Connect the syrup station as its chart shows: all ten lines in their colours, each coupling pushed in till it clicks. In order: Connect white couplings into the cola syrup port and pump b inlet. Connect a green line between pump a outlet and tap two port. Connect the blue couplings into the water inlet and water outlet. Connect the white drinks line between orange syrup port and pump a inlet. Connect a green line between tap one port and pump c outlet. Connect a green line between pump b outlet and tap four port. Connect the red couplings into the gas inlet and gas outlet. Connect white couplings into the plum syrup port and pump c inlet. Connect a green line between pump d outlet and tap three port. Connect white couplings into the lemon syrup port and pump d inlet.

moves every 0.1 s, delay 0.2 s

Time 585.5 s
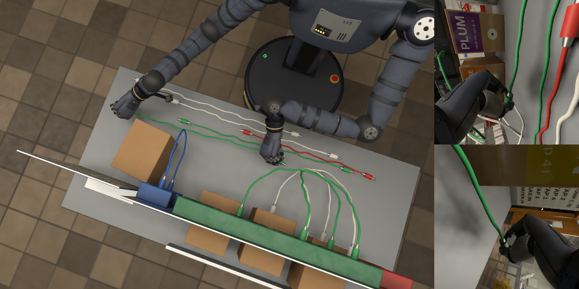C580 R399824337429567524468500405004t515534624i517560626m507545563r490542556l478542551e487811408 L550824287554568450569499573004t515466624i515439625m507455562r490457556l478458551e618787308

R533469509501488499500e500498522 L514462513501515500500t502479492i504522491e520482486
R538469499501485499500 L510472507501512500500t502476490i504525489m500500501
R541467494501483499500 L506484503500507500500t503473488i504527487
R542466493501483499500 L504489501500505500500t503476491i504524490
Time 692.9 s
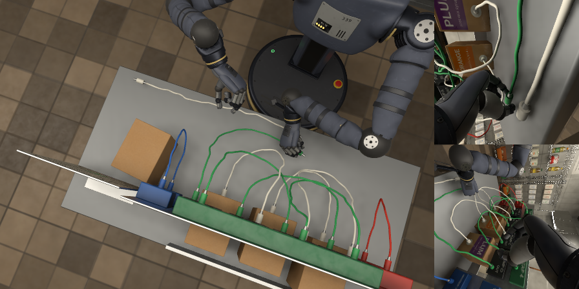C580 R501752316478569431595500469014t516526624i515567625m507543574r490540566l478539559e462769407 L570836297560566455560499580011t515471624i515435625m506457574r490460566l479461559e613769294

Lt500499500i500501500m500499500
Lt500496499i500506498m500500499
Lt501489497i502514496m500500497r500500497l500500498
Lt502480493i504521492
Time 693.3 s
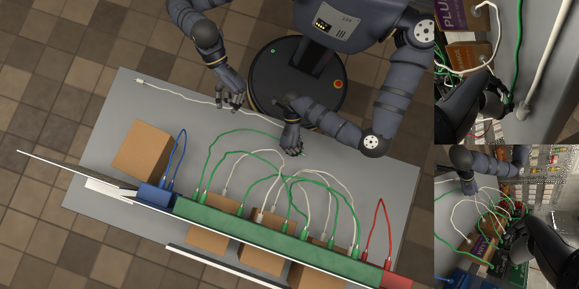C580 R501752316478569431595500469014t516526624i515567625m507543574r490540566l478539559e462769407 L570836297560566455560499580007t515468624i516438625m506456574r490460566l479461559e613769294

Lt502482494i503517494m500500497r500500497l501500497
L500501500t502484495i502515495m500500497r500500497
L500502500t502481493i502517493m500500497r500500497l501499497
L500502500t503474490i504524489m500500497r500500497
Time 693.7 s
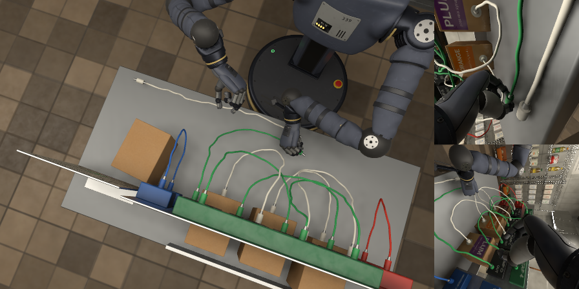C580 R501752316478569431595500469014t516526624i515567625m507543574r490540566l478539559e462768407 L570836297560566455560499580004t515468624i517440625m507456570r490460563l479461557e613769294

Lt503473489i504525488m500500497r500500497l500500498
Lt504472488i505526488m500500497r500499497l500500498
Lm500500497l500500498
hold
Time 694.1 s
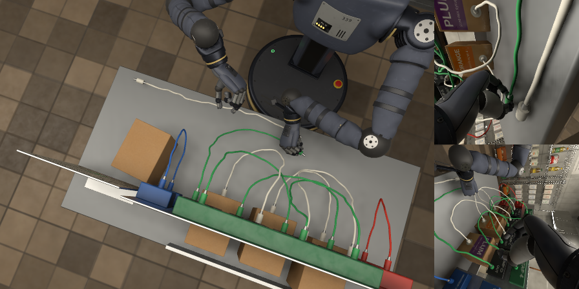C580 R501752317478569431595500469014t516526624i515567625m507543574r490540566l478539559e462768407 L569836297560566455560499580004t514467624i516441625m507456566r490460559l479460554e613770294

Lm500499498r499499499l500499499
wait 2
L498490497500505500500t505473489r500499499l500499499
L495478493500511500500
L493468490501516501500
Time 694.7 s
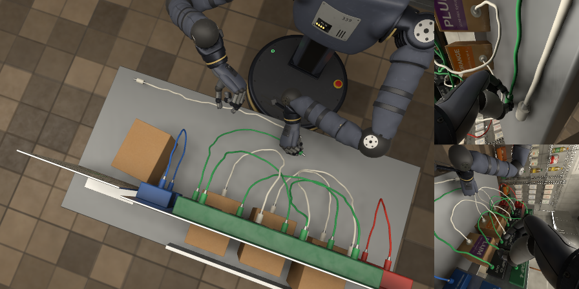C580 R501752317478569431595500469014t516526624i515567625m507543574r490540566l478539559e462769407 L570836297560566455560499580004t514467623i516441625m507455563r490459557l479459552e613770294

L493464490501518501500e517463486
L493461490501518500500e518461488
L492460491501518500500e519461491
L490456495501518501500e521461493
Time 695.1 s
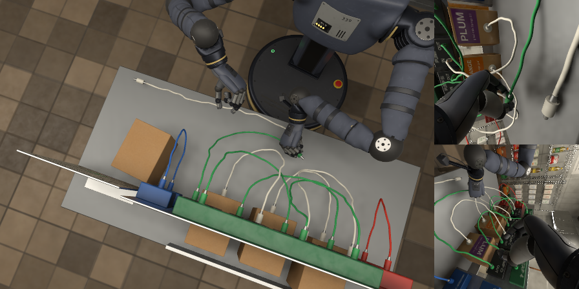C580 R501752316478569431595500469014t516526624i515567625m507543574r490540566l478539559e462769407 L566824293549567444576499565004t515467624i516441625m507455563r490458556l478458551e618758289

L489453500501518501500e521462496
L488451503501518500500e521463498
L488450504501518500500e523463500
L487448504501518501500e526463502
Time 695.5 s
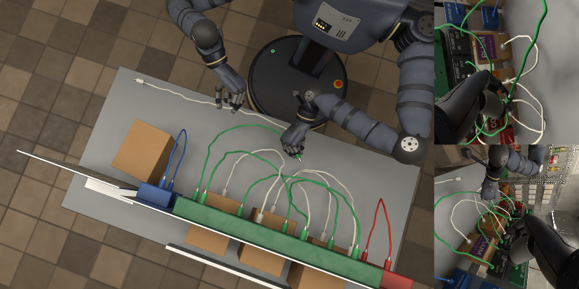C580 R501752316478569431595500469014t516526624i515567625m507543574r490540566l478539559e463769407 L561806291532568434591499542004t515467624i516441625m507455563r490458556l478458551e627741286

L487448503501518501500e526466505
L487449502501517500500e526470506
L486449499501516500500e524472508
L484450496501516501500e523475509
